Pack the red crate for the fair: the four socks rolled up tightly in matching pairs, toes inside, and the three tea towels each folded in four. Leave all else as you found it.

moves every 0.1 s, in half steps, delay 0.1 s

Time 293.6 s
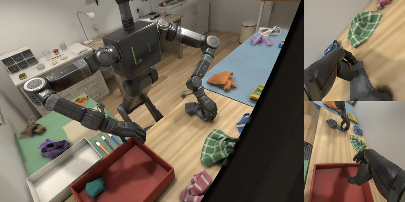C540 R447658371506600501598494519059t515510624i521584625m504584625r487585622l473587610e355594398 L543702431505600493445508583017t514467623i521435624m504435625r487437622l472435609e568630519

L500508507497500498500t501496499i500503499m500503499r500502500l500502500
L499506506496500495500i500503499r500502500
L500506504m500502500
Lm500502500r500502500l500501500
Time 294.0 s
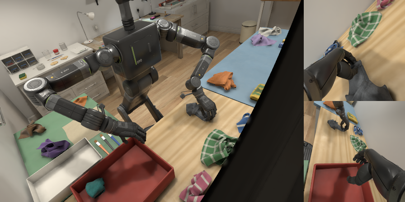C540 R447658370506600501598494519059t515510624i521584625m504584625r487585622l473587610e355594398 L543703432507599490445512583005t516458620i521440624m504438624r487439622l472437609e568632520

Lt501499501i499502500l500501500
hold
Li500503500m500501500l500501500
Lt501498500i500504499m500502500r500502500l500502500
hold
Li500504499m500503500l500502500
hold
Lt501497500i500504499r500501500
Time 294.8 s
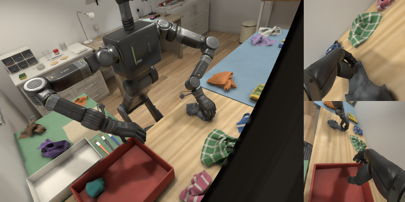C540 R447658370506600501598494519059t515510624i521584625m504584625r487585622l473587610e355594398 L543703432507599490446513583002t515458621i521441624m504441625r487443622l472441609e568632520

Li500505499l500501500
Lm500502499r500501500
Lt501496499m500503499r500502500l500502500
Li499506498
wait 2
L501498505502500501500
L501488505503500502500
L500474507503500502500m500503499
